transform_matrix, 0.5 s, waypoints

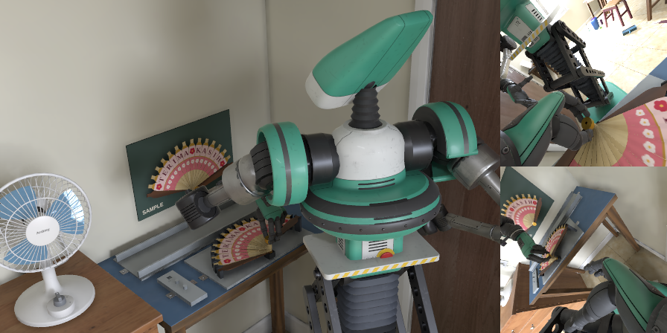R 180 -84 108, -17 96 -23, 85 2 -53, 96, tips 15 -12 123, 21 106 124, 4 106 125, -13 107 122, -28 104 102. L 342 173 77, -1 1 -100, 93 37 -1, 20, tips 15 -29 124, 24 -66 126, 6 -62 125, -10 -43 56, -22 -42 51. Base. Camera -1118 473 1015, 89 -16 -42, -20 -98 -6
right matrix: 0.498 0.851 -0.167 0.180 0.285 0.021 0.958 -0.084 0.819 -0.525 -0.232 0.108; gripper: 0.096; thumb: 0.015 -0.012 0.123; index: 0.021 0.106 0.124; middle: 0.004 0.106 0.125; ring: -0.013 0.107 0.122; little: -0.028 0.104 0.102
left matrix: -0.366 0.931 -0.011 0.342 0.931 0.366 0.005 0.173 0.009 -0.008 -1.000 0.077; gripper: 0.020; thumb: 0.015 -0.029 0.124; index: 0.024 -0.066 0.126; middle: 0.006 -0.062 0.125; ring: -0.010 -0.043 0.056; little: -0.022 -0.042 0.051
base: 0.000 0.000 0.000

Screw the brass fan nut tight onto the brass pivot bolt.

right matrix: 0.498 0.851 -0.169 0.180 0.287 0.022 0.958 -0.085 0.818 -0.525 -0.234 0.108
left matrix: -0.894 0.449 -0.009 0.342 0.449 0.894 0.006 0.173 0.011 0.001 -1.000 0.076; gripper: 0.030; thumb: 0.015 -0.024 0.124; index: 0.024 -0.069 0.126; middle: 0.006 -0.069 0.125; ring: -0.010 -0.041 0.061; little: -0.021 -0.039 0.055
base: 0.001 0.000 0.000
